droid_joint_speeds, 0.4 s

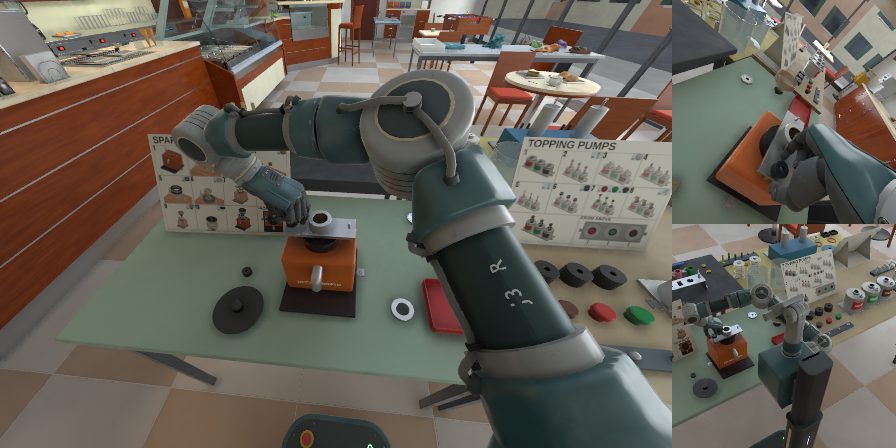R joints 112 -17 -108 65 109 -114 161, 480 145 201, 0 -1 -100, 3 -100 1, 22, tips 15 21 124, 15 72 125, 7 44 74, -10 40 66, -21 39 60. Torso joints 614. Base. Head 6 46. Camera 134 8 556, 69 7 -72, 10 -99 0

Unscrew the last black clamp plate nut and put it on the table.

[0.00, 0.00, 0.00, 0.00, 0.00, 0.00, 0.00, 1.00, 0.000, 0.026, 0.000, 0.000, -0.028, 0.000, 0.000, 0.000, 0.000, 0.000, 0.000, 0.000, 0.000, 0.000, 0.000, -0.001, 0.000, 0.000, 0.000, 0.00, 0.00]
